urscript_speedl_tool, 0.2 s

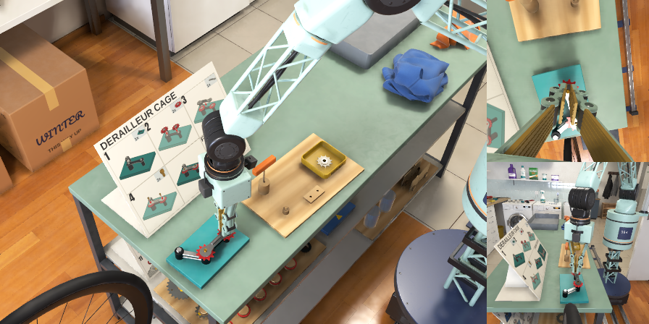R -33 1299 879, 0 100 0, 47 0 -88, 7. Camera 1385, 1 77 64, 100 -1 0

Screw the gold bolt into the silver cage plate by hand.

speedl(in_tool([0.000, 0.000, 0.000, 0.00, 0.00, 0.00]), a=5)
rq_move(223)
